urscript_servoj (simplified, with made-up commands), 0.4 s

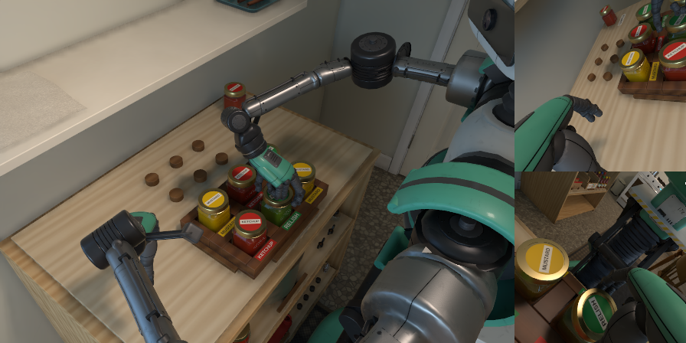R joints 90 6 -104 68 118 -100 -132, 401 4 121, -1 0 -100, -97 -23 1, 80, tips 15 -1 125, 24 94 125, 6 94 125, -10 40 66, -22 39 60. L joints 89 86 -92 107 106 -49 -33, 464 338 189, 1 0 -100, -71 71 0, 90, tips 15 6 124, 23 -99 125, 6 -99 126, -10 -40 66, -22 -39 60. Torso joints 275. Base. Camera 76 574 812, 41 -60 -69, -81 -59 4
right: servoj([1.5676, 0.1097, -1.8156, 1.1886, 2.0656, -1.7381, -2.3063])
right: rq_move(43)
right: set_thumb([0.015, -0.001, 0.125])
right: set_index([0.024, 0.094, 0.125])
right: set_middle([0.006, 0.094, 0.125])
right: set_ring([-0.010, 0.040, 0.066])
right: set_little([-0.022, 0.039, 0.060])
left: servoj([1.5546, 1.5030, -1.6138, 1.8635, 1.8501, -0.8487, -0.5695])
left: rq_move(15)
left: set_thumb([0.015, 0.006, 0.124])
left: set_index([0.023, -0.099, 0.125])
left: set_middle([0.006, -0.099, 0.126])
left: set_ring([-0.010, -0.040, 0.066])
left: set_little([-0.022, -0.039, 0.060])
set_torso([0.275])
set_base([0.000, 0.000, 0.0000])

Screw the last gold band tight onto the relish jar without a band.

right: servoj([1.5720, 0.1611, -1.8141, 1.2237, 2.1185, -1.6603, -2.1747])
right: rq_move(114)
right: set_thumb([0.016, 0.029, 0.123])
right: set_index([0.023, 0.078, 0.126])
right: set_middle([0.006, 0.078, 0.124])
right: set_ring([-0.010, 0.040, 0.063])
right: set_little([-0.021, 0.039, 0.057])
left: rq_move(14)
left: set_thumb([0.016, 0.006, 0.125])
left: set_index([0.024, -0.099, 0.125])
left: set_ring([-0.010, -0.040, 0.065])
left: set_little([-0.021, -0.039, 0.060])
